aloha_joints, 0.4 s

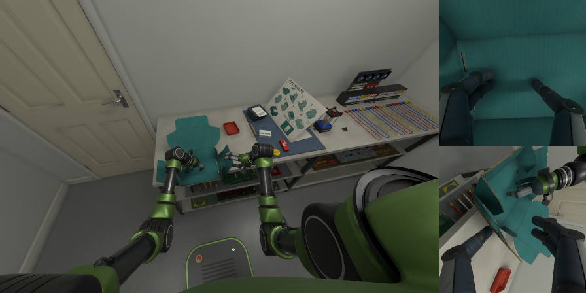R joints 10 1 111 17 -102 -68, 532 -158 131, 43 74 -52, 18 49 85, 64, tips 0 -42 146, 12 40 147, -12 39 147. L joints -12 17 80 38 -85 91, 585 48 21, 17 0 -98, -14 -99 -3, 62, tips 0 40 145, 12 -38 146, -12 -40 147. Torso joints 644. Base. Head -12 52. Camera 101 -16 844, 60 -13 -79, -21 -98 0
[-0.214, 0.292, 1.400, 0.660, -1.491, 1.588, 0.50, 0.000, 0.040, 0.145, 0.012, -0.038, 0.146, -0.012, -0.040, 0.147, 0.179, 0.019, 1.939, 0.296, -1.776, -1.194, 0.51, 0.000, -0.042, 0.146, 0.012, 0.040, 0.147, -0.012, 0.039, 0.147, 0.644, 0.000, 0.000, 0.000, -0.208, 0.906]

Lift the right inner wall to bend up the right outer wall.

[-0.220, 0.290, 1.364, 0.647, -1.460, 1.570, 0.59, 0.000, 0.050, 0.146, 0.012, -0.038, 0.147, -0.012, -0.045, 0.148, 0.029, 0.026, 1.995, 0.276, -1.800, -1.041, 0.48, 0.000, -0.038, 0.146, 0.012, 0.040, 0.147, -0.012, 0.039, 0.147, 0.643, 0.000, 0.000, 0.000, -0.206, 0.907]
